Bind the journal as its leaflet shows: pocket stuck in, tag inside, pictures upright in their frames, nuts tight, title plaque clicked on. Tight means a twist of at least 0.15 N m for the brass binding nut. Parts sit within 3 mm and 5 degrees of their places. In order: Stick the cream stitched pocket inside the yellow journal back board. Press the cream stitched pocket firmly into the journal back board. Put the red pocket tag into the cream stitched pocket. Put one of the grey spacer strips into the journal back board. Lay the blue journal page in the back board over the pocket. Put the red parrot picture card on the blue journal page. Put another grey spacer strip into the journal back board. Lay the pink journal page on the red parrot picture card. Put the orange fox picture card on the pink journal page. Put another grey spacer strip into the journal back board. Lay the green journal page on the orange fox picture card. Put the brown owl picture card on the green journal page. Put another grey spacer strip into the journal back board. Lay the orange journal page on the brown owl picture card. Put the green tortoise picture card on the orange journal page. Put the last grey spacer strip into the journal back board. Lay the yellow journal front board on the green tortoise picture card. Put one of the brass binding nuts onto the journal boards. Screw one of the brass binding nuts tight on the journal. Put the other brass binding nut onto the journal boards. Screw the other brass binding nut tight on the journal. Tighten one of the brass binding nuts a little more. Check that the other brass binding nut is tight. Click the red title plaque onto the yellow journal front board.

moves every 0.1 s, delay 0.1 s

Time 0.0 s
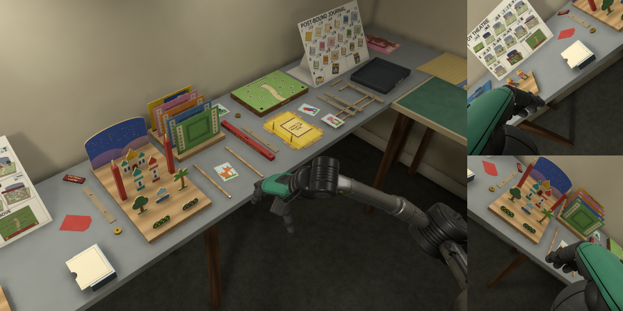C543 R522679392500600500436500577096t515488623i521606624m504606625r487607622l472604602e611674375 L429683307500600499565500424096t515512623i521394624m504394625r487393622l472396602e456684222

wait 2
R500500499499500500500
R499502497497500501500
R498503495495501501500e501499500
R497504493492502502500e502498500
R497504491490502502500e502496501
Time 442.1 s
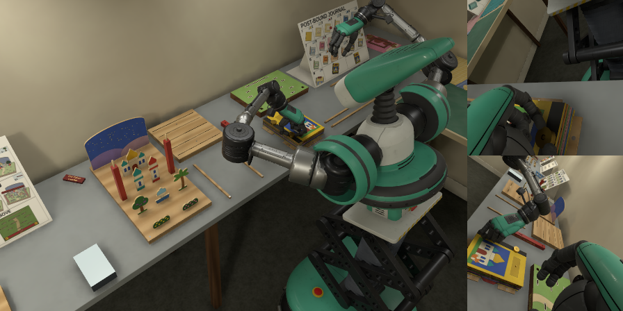C543 R603682593477597488414474457036t515522625i523573625m506572625r490540566l479539559e691683570 L554740534499600501403499526010t519471607i518436608m507456563r490458556l478458551e503687467

L501500501499539500500
L500500501499523501500
hold
hold
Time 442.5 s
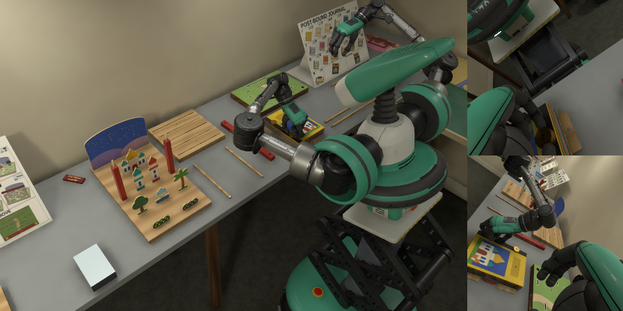C543 R603683593477597488414474457036t515522625i523573625m506572625r490540566l479539559e691683569 L554740534500600501432500574011t518471607i518436609m507455562r490458556l478458551e510688479

hold
L501499501t499497498i500506497
L501499501500499500500t501500500i500501500
L501499502500493500500t500501500i500499500e497497496
L501499502500483500500t499502500i500498500
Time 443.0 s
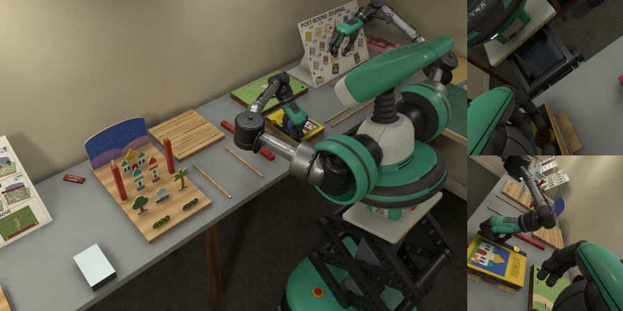C543 R603683593477597488414474457036t515522625i523573625m506572625r490540566l479539559e691683569 L554740534500600501433500574011t518471607i517436609m507455562r490457556l478458551e510688479

L500500501499465500500t499503501i500498500
L499500500500449500500t499503500i500498500e477499462
L498500499500440500500t499505500i499494499m500501504r500500503l501502502
L499498499500438499500t499503499m500502507r500501503l500501503e478492448
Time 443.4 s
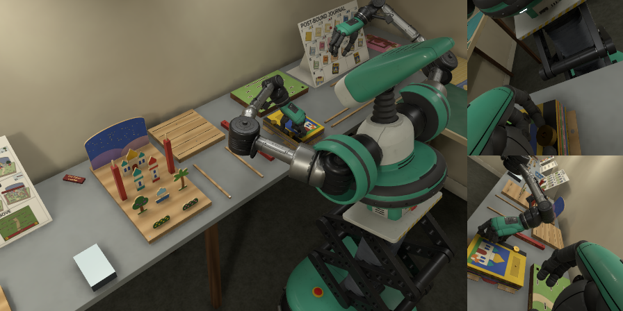C543 R603683593477597488414474457036t515522625i523573625m506572625r490540566l479539559e691683570 L555740535499600500413499548015t518474607i518434609m507455562r490457556l478458551e505688471

L499499500500438499500i499497499m500502507r500502507l501502506
L499499500501440499500m500501507r500500504l500500504e489481454
L500499499501446499500r500501503l500500502
L501498499501453499500m500499503r500500502l500500502e500471475
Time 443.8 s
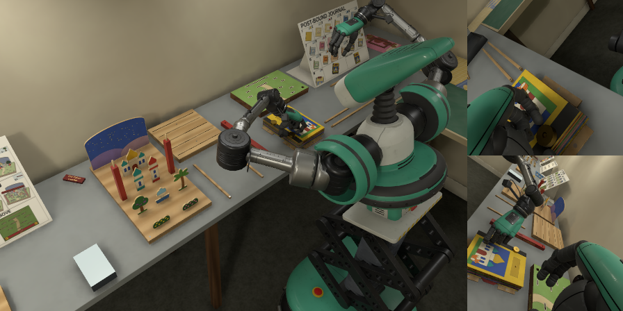C543 R603683593477597488414474457036t515522625i523573625m506572625r490540566l479539559e691683570 L554740535499600499410499456020t517477606i517429608m507457571r490459562l479460556e498683452

L501499499501457499500
L501499499501459500500m500500501r500500502
Re500500499 L501500499500460500500r500500502l500500501e502489498
L501500499500460500500e499507504
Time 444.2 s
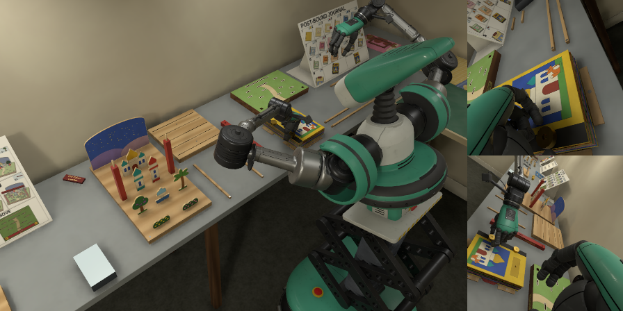C543 R603683593477597488414474457036t515522625i523573625m506572625r490540566l479539559e691683570 L554740534500600500453500412020t517477606i517429608m507456574r490459564l478460558e498672444

L500500499500455499500
L500500500500451500500r500501501
L500499500500446500500l501501501
L501500500500442501500e518491553
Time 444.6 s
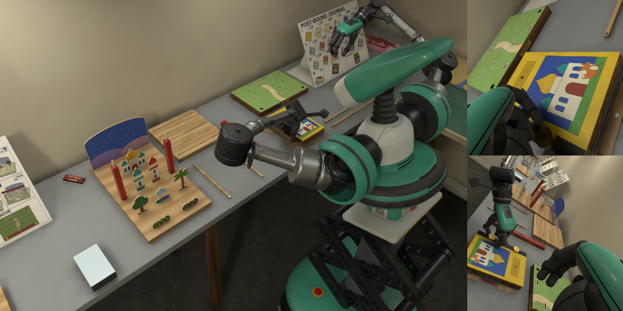C543 R603683593477597488414474457036t515522625i523573625m506572625r490540566l479539559e691683570 L554740534501600500504500400020t517477606i517429608m507457574r490459565l478460559e499673449

L501500500500446501500
L501500500499455501500e521495545
L500499499499471501500
L500500499499486501500
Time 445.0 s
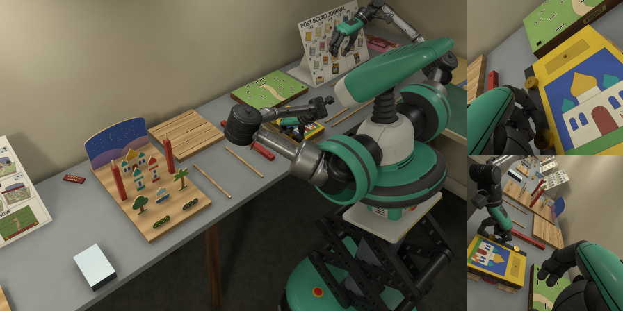C543 R603683593477597488414474457036t515522625i523573625m506572625r490540566l479539559e691683570 L554740534501600501575500434020t517477606i517429608m507457574r490460566l479461560e506671468

hold
L500500499
hold
Lt500497500i500503500
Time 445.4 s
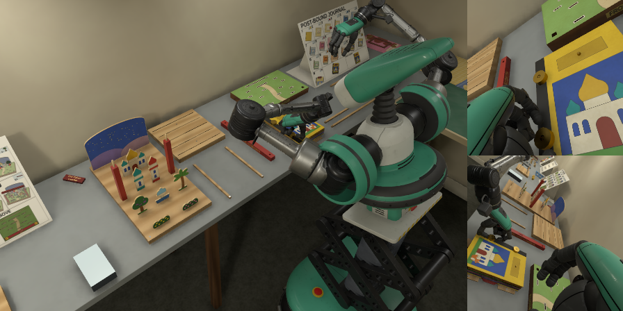C543 R603683593477597488414474457036t515522625i523573625m506572625r490540566l479539559e691683570 L554740534500600501583501444020t517477606i517429608m507457574r490460566l479461560e508671471

L501499499t501495500i501505500
hold
Li500505500
L500500500500502500500i500505500
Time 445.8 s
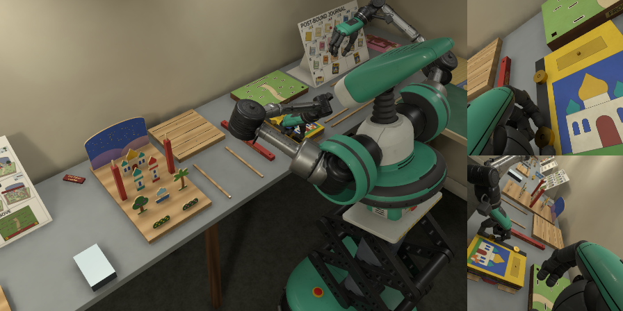C543 R603683593477597488414474457036t515522625i523573625m506572625r490540566l479539559e691683570 L554740534500600501582501443013t518473606i518433608m507457574r490460566l479461560e508671471

L500500500500509500500t500499500
L500500500500520500500t500498500i500499500
L500500499500538500500e483501464
L500500499500552500500t500498499i501504498r500500499l500500499
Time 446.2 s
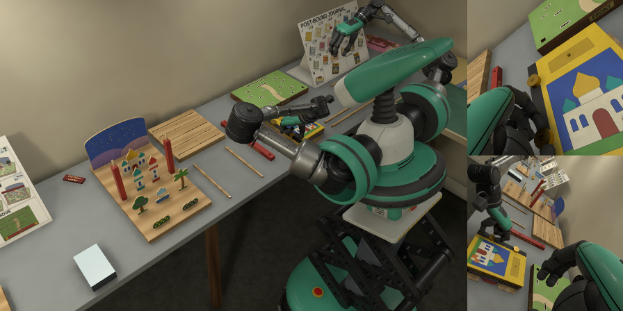C543 R603683593477597488414474457036t515522625i523573625m506572625r490540566l479539559e691683570 L554740534500600500570500429011t518471607i517435608m507457574r490460566l479461560e506671468

L499499499500558500500t499495498i501508497m500500497r500500497l500500498e480506445
L498500500500558500500t500493496i502510496l501500497e487503453
L499499501501553499500t500493497m500500497r500500497
L499499501501547499500t500492497m500500497r500500497l501499497
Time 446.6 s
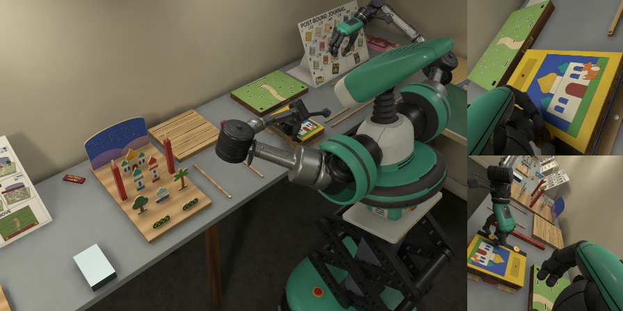C543 R603683593477597488414474457036t515522625i523573625m506572625r490540566l479539559e691683569 L554740534499600499499499400009t518471606i518437607m507457571r490460564l479461557e499672450

L499499501501543499500m500500497r500500497
L499499501501542499500m500500497r500500497l500500498e498510499
L500499501501542499500m500500497r500500497l500500498e499511507
L500499502501544500500
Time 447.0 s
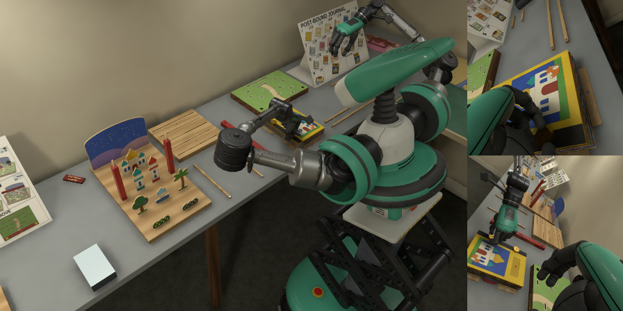C543 R603682593477597488414474457036t515522625i523573625m506572625r490540566l479539559e691683569 L554740534499600500442499419009t519471606i518437608m507457568r490460560l479461554e498676444

L500500502500549500500m500500497r500499498l500499498
L501500501500555500500e505522536
L501500501499559499500
L501500501499561499500i501509496m500499498r500499499l500499499e517511551
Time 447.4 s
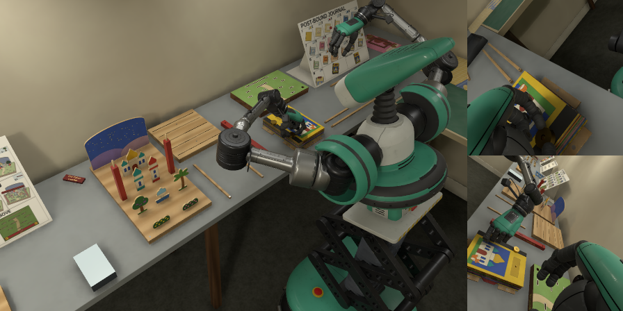C543 R603682593477597488414474457036t515522625i523573625m506572625r490540566l479539559e691683569 L554740534499600501406499466009t519470607i518437608m507457565r490460558l479460552e498683453

L502500501499562499500
L502500501500560500500e525503549
L502500501500550500500m500499500r499499499l500499499
L502500501499537500500
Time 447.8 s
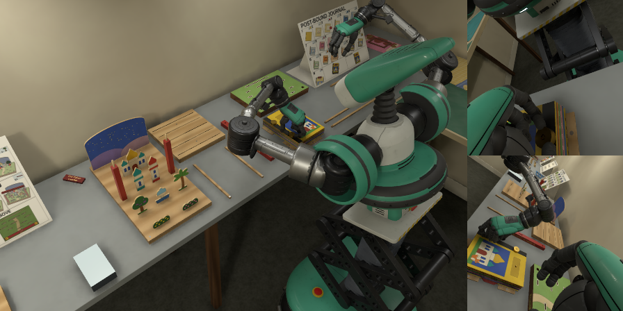C543 R603683593477597488414475457036t515522625i523573625m506572625r490540566l479539559e691683569 L554740534500600501412499547009t519470606i518437608m507456563r490459557l478459551e506687472

L501499500499521501500
Lr500498499
hold
hold
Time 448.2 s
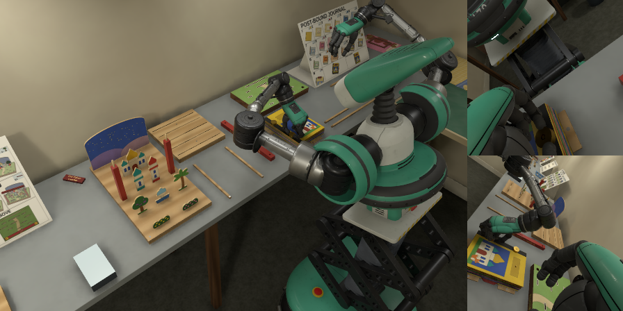C543 R603682593477597488414474457036t515522625i523573625m506572625r490540566l479539559e691683570 L554740534500600501433499575010t519470607i518437608m507455563r490457556l478458551e510687479

Lt499495497i501506497
L501499501499499500500t499498499i500502499r500501500
L501499501499493500500t500501500i500499500e498497497
L501499501500483500500t500502500i500499500
L501500501500465500500t500503500i500498500
L500500500500450500500t500503501i500498500e478499462
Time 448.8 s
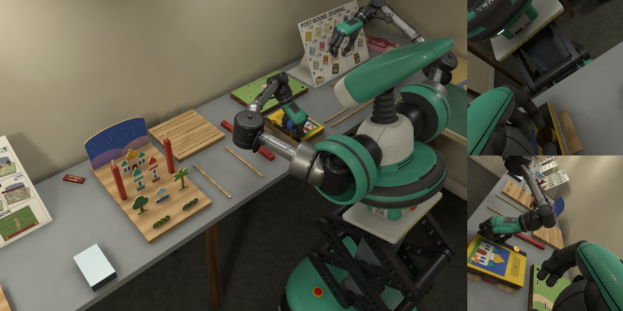C543 R603683593477597488414474457036t515522625i523573625m506572625r490540566l479539559e691683570 L555740534500600500426500567011t519471607i518435608m507455563r490458556l478458551e509686478

L499499499500441499500t499506501i499493500m500501502r500501502l500501501
L499498499500438499500t498506500i499495500m500501505r500503503l500502504e478490448
L499500499500438499500t498503499m500500506r500501506l501503504
L499499500501439499500m500500506r500501504l501501505e489481454
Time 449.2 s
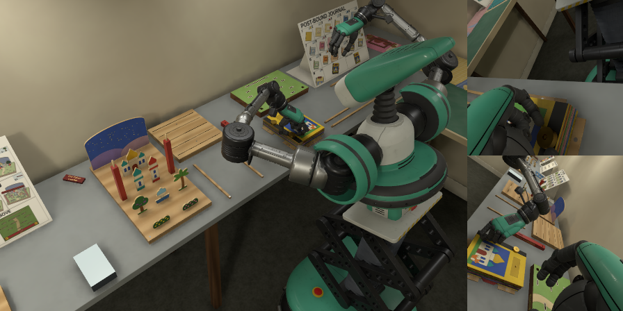C543 R603683593477597488414474457036t515522625i523573625m506572625r490540566l479539559e691683569 L555740534499600500400499497020t518478607i517430608m507456565r490459558l478459552e500685461

L499499500501446499500t499499500m500500505r500500503
L500498499501454499500m500501505r500500502l500500503e501470476
L501499499501459500500r500500502
L500499499500460500500r500500502l500500502
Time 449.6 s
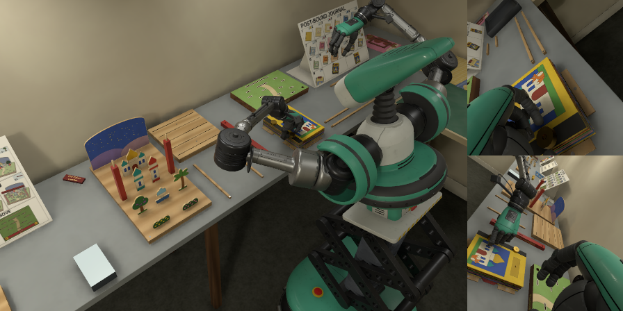C543 R603683593477597488414474457036t515522625i523573625m506572625r490540566l479539559e691683570 L554740535500600500429500429020t517478607i517429608m507456573r490460562l479460557e498676447

L501500499500461500500r500500502e503485497
Re500499500 L501500499500461500500r500500502e499506503
L501500499500456500500e495524511
L500500500500447500500l501501501
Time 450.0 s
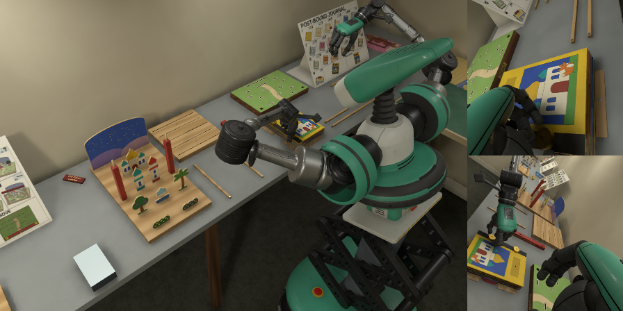C543 R603683593477597488414474457036t515522625i523573625m506572625r490540566l479539559e691683570 L554740534500600500477500403020t517478607i517429608m507457574r490460565l478460559e499670445

L500499500500441500500
L501500500500439501500
L500499500500446501500
L501500500499456501500e521493544
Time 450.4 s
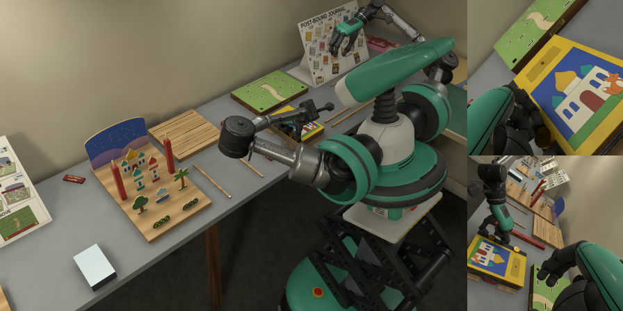C543 R603683593477597488414474457036t515522625i523573625m506572625r490540566l479539559e691682569 L554740534501600500551500414020t517478607i517429608m507457574r490460566l479461560e501674459

L500500499499472501500
hold
hold
hold
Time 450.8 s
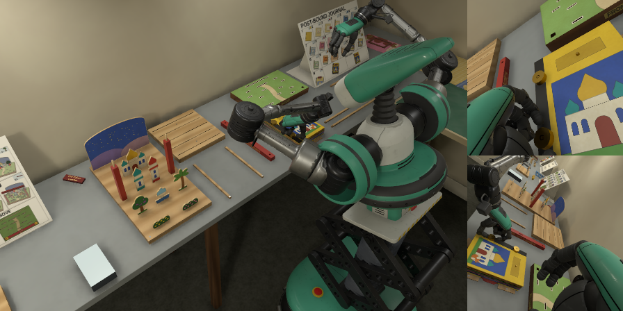C543 R603683593477597488414474457036t515522625i523573625m506572625r490540566l479539559e691683569 L554740534500600501582501443020t517478607i517429608m507457574r490460566l479461560e507673471

hold
hold
L500499500t500499500i500502500
Lt501495500i501505500
Li501505500
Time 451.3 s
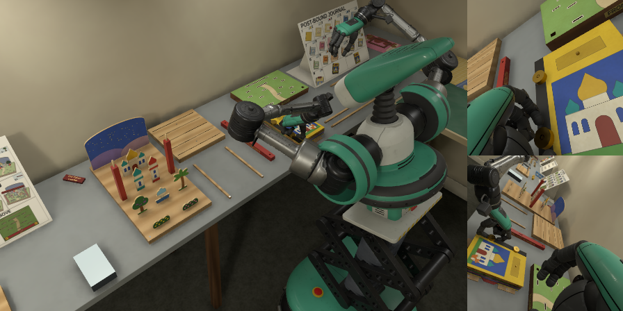C543 R603683593477597488414474457036t515522625i523573625m506572625r490540566l479539559e691683569 L554740534500600500582500443019t517477607i517430608m507457574r490460566l479461560e507673471

L500500500500501500500i501505500
L500500500500508500500t500498500i500505500
L500500500500518500500t500498500e492498484
L500500500500536500500t500498500i500501500
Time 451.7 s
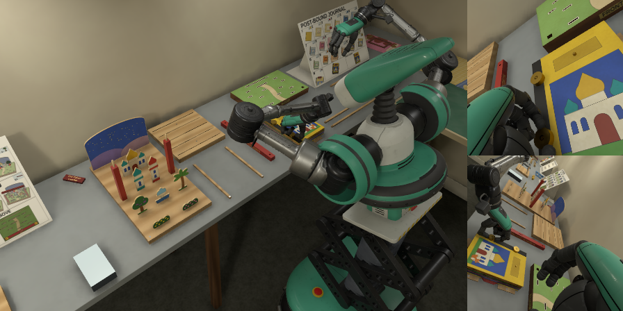C543 R603683593477597488414474457036t515522625i523573625m506572625r490540566l479539559e691683569 L554740534500600500580500440011t518472607i518436608m507457574r490460566l479461560e507673470

L500500500500551500500t500500499i501502499e479504452
L499500499500558500500t500497498i501506497m500500498r500500498l500500498
L499499499501558500500t500494497i502509496m500500497r500500497e486502450
L499498500501553499500t499492497i501509496m500500497l501500497
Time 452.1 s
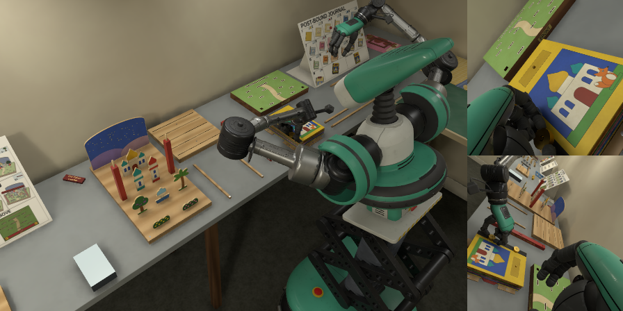C543 R603683593477597488414474457036t515522625i523573625m506572625r490540566l479539559e691683569 L554740534499600499520499402011t519472607i518436608m507457573r490460565l479461559e500674455

L499498501501547499500t499491496i502511495m500500497r500500497
L500499501501543499500m500500497r500500497l501499497e497507489
L499499502501542499500m500500497r500500497
L499499502501542499500m500500497r500500497l500500498e499510506
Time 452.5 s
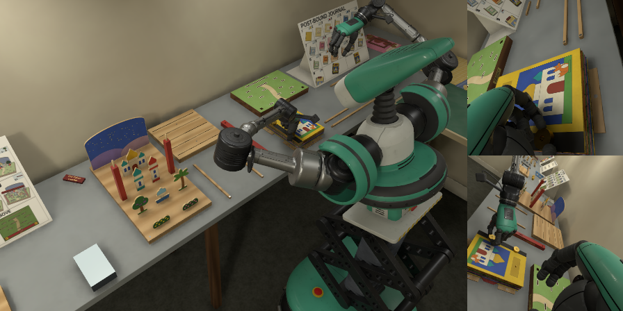C543 R603683593477597488414474457036t515522625i523573625m506572625r490540566l479539559e691683569 L554740534499600499456499410010t519472607i518437609m507456569r490460561l480461555e498675444

L500499502501544499500m500500497r500500497l500500498
L500499503500549500500
L500499503500555500500t498492496i501510495m500500497r500499498l500499498e505522536
L500499502500559499500
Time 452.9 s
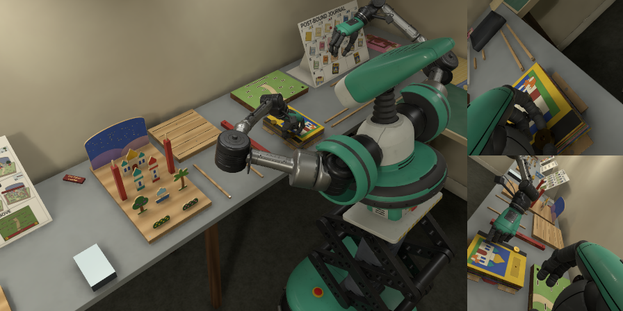C543 R603682593477597488414474457036t515522625i523573625m506572625r490540566l479539559e691683569 L555740534499600500411499455010t520472607i518437609m507456566r491460558l479460553e497681449

L501499502500561499500m500499498e516512549
L501499502500561500500r499499499l500499499
L501499502500560500500t497493496m500499499e526502551
L502499502499551500500i502509495r499499499
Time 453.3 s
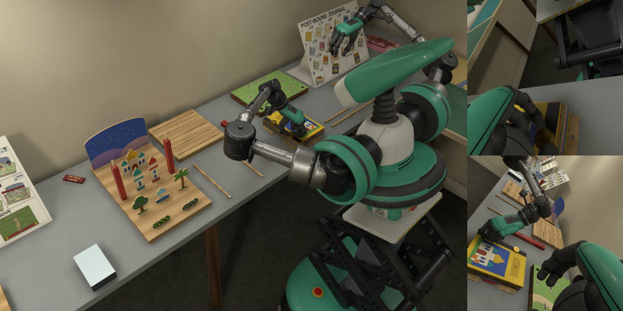C543 R603682593477597488414475457036t515522625i523573625m506572625r490540566l479539559e691682569 L554740534499600501407499536010t520472607i518437609m507456563r490459557l479459552e503687467

L502499502499539500500t497494497r500498499l500499499
L502499502499522500500t496494497
hold
L502499502500502501500
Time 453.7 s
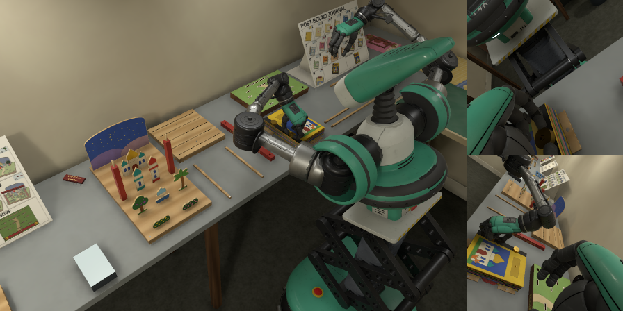C543 R602683593477597488414475457036t515522625i523573625m506572625r490540566l479539559e691682569 L554740534500600500433500574011t520471607i518437609m507455563r490457556l478458551e510688479

hold
hold
L502498502t498497499i500505498
Lt499500500i500501500
L502497503t500501500i500499500
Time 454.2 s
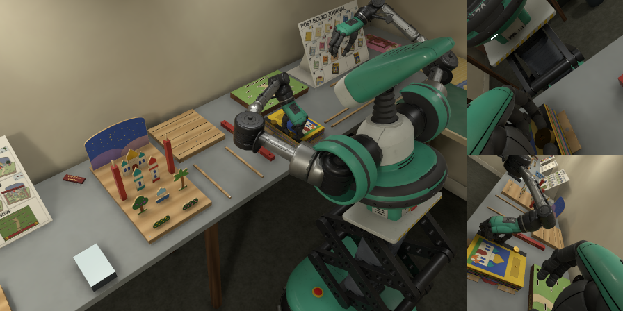C543 R603682593477597488414474457036t515522625i523573625m506572625r490540566l479539559e691682569 L554740534500600501434499575011t520471607i518436609m507455563r490457556l478458551e510688479

L502496502t500502500i500498500
L502492501t500503500i500498499e501494501
L501489500t500503500i500498500e501492501
L500488499t498506500i499493499m500501504r500501504l500502503
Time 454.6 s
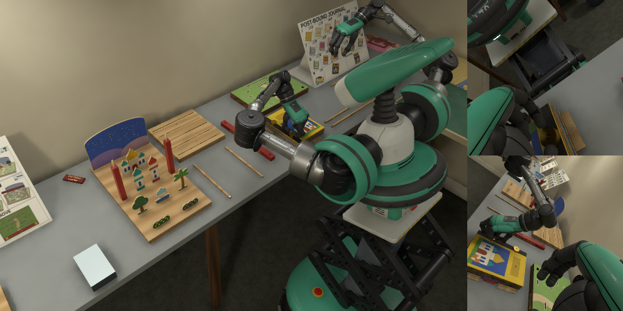C543 R603683593477597488414474457036t515522625i523573625m506572625r490540566l479539559e691682569 L555738535500600501434499575014t520474607i518434609m507455563r490457556l478458551e511687480

L500489499t498503499i499494499m500502507
L500493500t498502499m500502507r500502507l501502506
L500497500m500500506l500500504
Lt499500500i500501500m500499504r500499503l500500502
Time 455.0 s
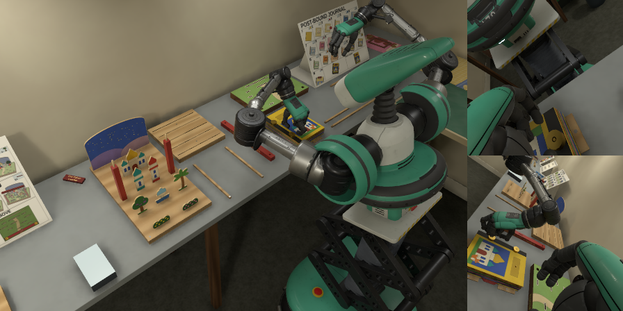C543 R603683593477597488414474457036t515522625i523573625m506572625r490540566l479539559e691683569 L555734535500600501433499575020t518478606i517428608m507457570r490459562l478460556e511685480

Lm500499503r500500502l500500502
Lr500500502
L500505500500496500500t500499500r500501503l501501503
L500515500500490500500r500501501l501500501
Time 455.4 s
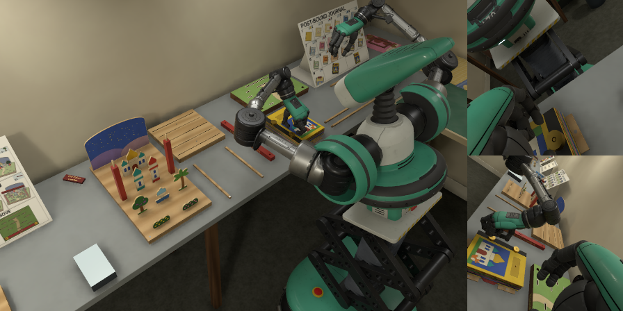C543 R603683593477597488414474457036t515522625i523573625m506572625r490540566l479539559e691683569 L555734534500600500433499575020t517478606i517429608m507456574r490459565l478460558e511685480

L500518500500477500500r500501501l501500501e489508485
L499511500500461500500e482504473
L499502500500449499500e477499460
L499499500501444499500
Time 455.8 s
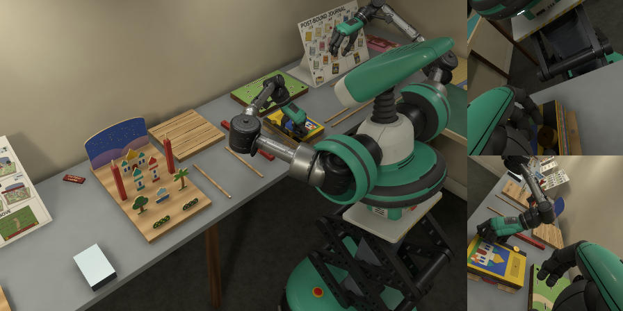C543 R603683593477597488414474457036t515522625i523573625m506572625r490540566l479539559e691682569 L555740535499600500410499543020t517477606i517429608m507456574r490460566l479461559e507687474

L499498500501443499500e480492452
L499499500501443499500
L499499500501445499500
L499499499501448499500e495477465
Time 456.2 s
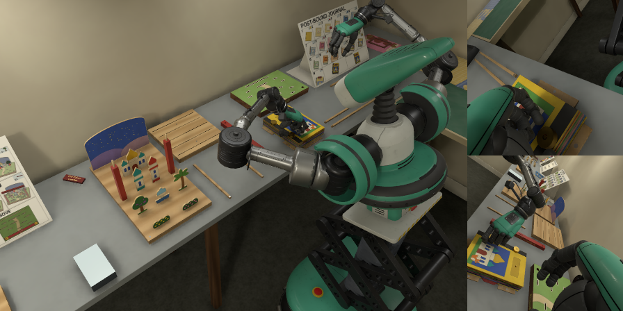C543 R603683593477597488414474457036t515522625i523573625m506572625r490540566l479539559e691683569 L554740535499600500403499475020t517477606i517429608m507456574r490460566l479461559e499684456

L500498499501453499500e500469474
L500498499501460499500
L501498499501469500500e504475492
L500500499500482500500
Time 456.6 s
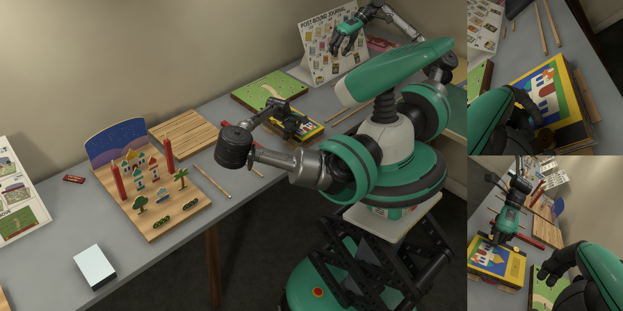C543 R603682593477597488414474457036t515522625i523573625m506572625r490540566l479539559e691682569 L554740535500600500443500418020t517477606i517429608m507456574r490460566l479461559e498674445

L500499500500493500500
hold
hold
Li500501500
L500499498t500495500i500505500
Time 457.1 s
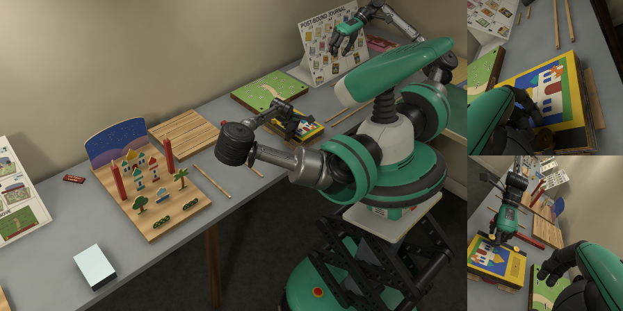C543 R603683593477597488414474457036t515522625i523573625m506572625r490540566l479539559e691682569 L554740535500600500452500412020t517477606i517429608m507456574r490460566l479461559e499671445

L499499497
Li500505500
L500500499500501500500i501505500
L500500500500507500500t500499500i500502500
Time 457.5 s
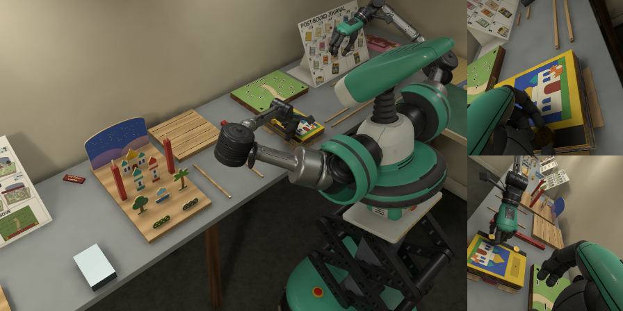C543 R603683593477597488414474457036t515522625i523573625m506572625r490540566l479539559e691682569 L554739534500600500452500412013t517473606i517434608m507456574r490460566l479461559e499671444

L500500500500516500500t500498500i500500499
L501501500500529500500t501497500e495530508
L501501500500540500500t500498500i500501500e495539514
L500501500500548500500t500498499i501505499r500500499l500500499
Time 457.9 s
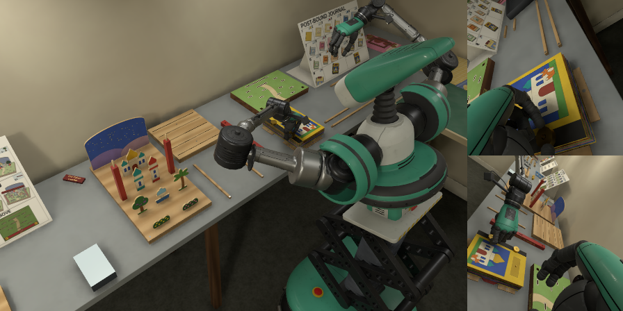C543 R603683593477597488414474457036t515522625i523573625m506572625r490540566l479539559e691682569 L554739534500600500440500420011t517471606i517434608m507456574r490460566l479461559e498676445

L500500501500552500500t500495497i501508497m500500497r500500497l500500497
L502500500500555500500t501493497i502509496
L502500500500556500500m500500497r500500497l501500497e515510547
L501500499500557500500t500492497i501509496m500500497r500500497
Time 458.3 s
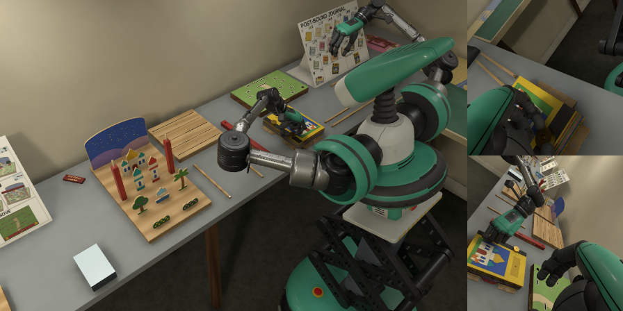C543 R603683593477597488414474457036t515522625i523573625m506572625r490540566l479539559e691682569 L554740534500600500401500485009t518470606i518436607m507456571r490460564l479461557e499688457

L501500499500556501500m500500497r500500497l501499498e523501548
L501500499500550501500m500500497r500500497l500500498e523494541
L501500499500541501500m500500497r500500497l500500498
L501500499499526501500
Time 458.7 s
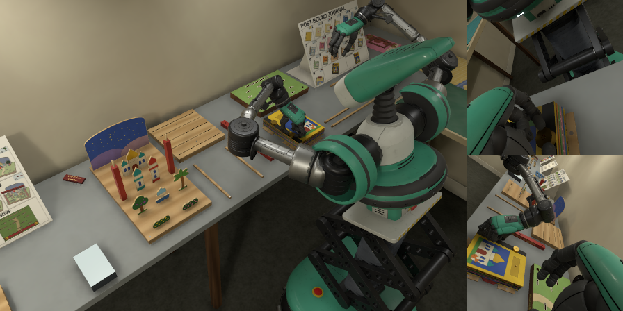C543 R603683593477597488414474457036t515522625i523573625m506572625r490540566l479539559e691682569 L554740534500600501414500550009t518470606i518437608m507456568r491460561l479460555e507688474

L501500499499512501500m500500497r500499498l500499498
hold
hold
Lt499494498i501506498m500499499
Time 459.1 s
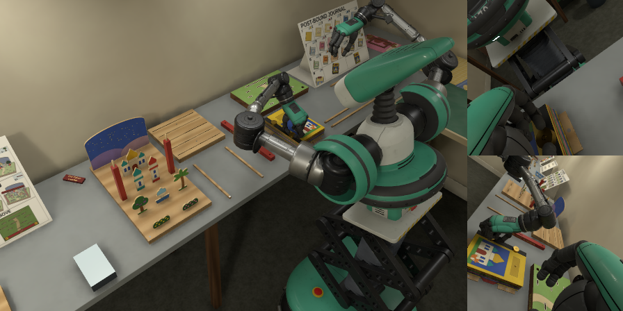C543 R603683593477597488414474457036t515522625i523573625m506572625r490540566l479539559e691682569 L555739534501600500434501575009t519471607i518437608m507456565r491460558l479460552e510688479

Lt499498499i500502499m500500501
L500499500t500501500i500499500
L500497500t500502500i500498500
L500493500501500501500t500503500i500498500
L500490499t500503500i500497500r500500501l500500501e500491499
L500488499t499505501i499493500m500500504r500500503l500502502
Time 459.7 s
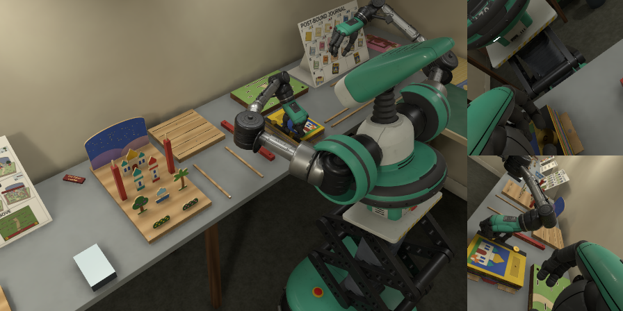C543 R603683593477597488414474457036t515522625i523573625m506572625r490540566l479539559e691682569 L555738534500600500434500575012t519473607i518435608m507456565r491460558l479459552e510687479

L500489500t498504500i499494500m500500506l500501505
L500494500m500500506
Lm499500505r499499504l500501503
L500499500r499500504l501501502
